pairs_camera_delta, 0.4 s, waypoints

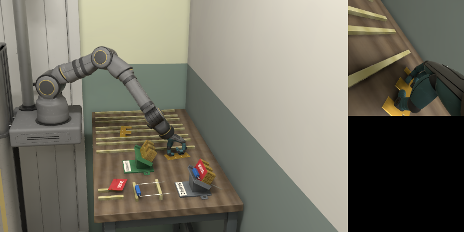R 11 167 1751, -3 94 33, 93 -10 37, 10, tips 14 23 91, 15 55 91, 5 37 62. Base. Camera 1626, 3 -93 -36

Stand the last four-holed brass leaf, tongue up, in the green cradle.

position x=-1 y=+1 z=+0 rotation rx=-0.1 ry=-0.1 rz=+0.1 grip=-10 thumb thumb_x=+1 thumb_y=+6 thumb_z=-2 index index_x=+1 index_y=-7 index_z=-2 middle middle_x=+0 middle_y=+0 middle_z=-3 | base forward=-1 left=+0 turn_left=+0.0
